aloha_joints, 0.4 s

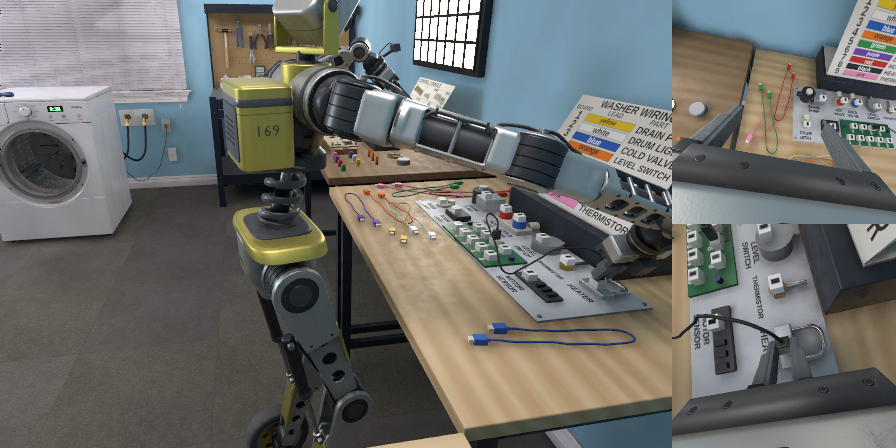R joints 74 47 -100 36 139 -73 -103, 542 -388 56, 12 56 -82, 98 -20 0, 17. L joints 39 77 -18 118 78 -69 16, 482 336 313, 68 -21 -70, -30 -95 0, 110. Torso joints 455. Base. Camera -287 -957 515, 35 85 -39, 92 -38 0
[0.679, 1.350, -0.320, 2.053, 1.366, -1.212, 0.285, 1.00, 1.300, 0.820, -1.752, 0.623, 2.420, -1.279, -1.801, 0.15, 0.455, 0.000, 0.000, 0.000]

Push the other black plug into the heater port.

[0.677, 1.351, -0.320, 2.054, 1.366, -1.210, 0.285, 1.00, 1.302, 0.821, -1.752, 0.626, 2.418, -1.279, -1.798, 0.25, 0.455, 0.000, 0.000, 0.000]
